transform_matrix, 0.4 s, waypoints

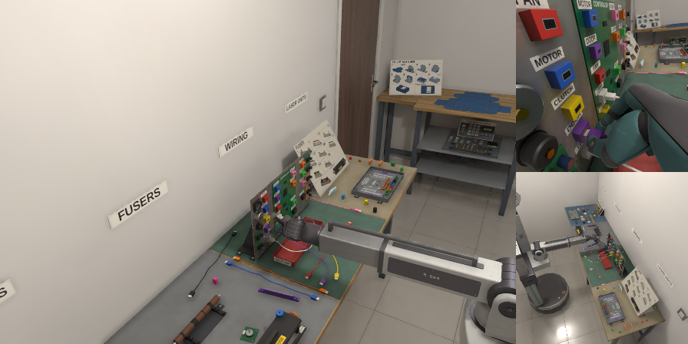R 842 -234 972, 71 -13 -70, -15 -99 2, 0, tips 19 34 122, 16 59 122, 7 33 70, -8 29 64, -17 31 56. Base. Camera 373 1015 1964, 34 -81 -47, -93 -35 -6
matrix: 0.690 -0.153 0.708 0.842 -0.089 -0.988 -0.127 -0.234 0.718 0.024 -0.695 0.972; gripper: 0.000; thumb: 0.019 0.034 0.122; index: 0.016 0.059 0.122; middle: 0.007 0.033 0.070; ring: -0.008 0.029 0.064; little: -0.017 0.031 0.056
base: 0.000 0.000 0.000

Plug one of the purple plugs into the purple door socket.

matrix: 0.692 -0.154 0.705 0.843 -0.088 -0.988 -0.130 -0.234 0.716 0.028 -0.697 0.971; thumb: 0.022 0.055 0.113; index: 0.019 0.041 0.116; middle: 0.007 0.033 0.071; little: -0.017 0.031 0.057
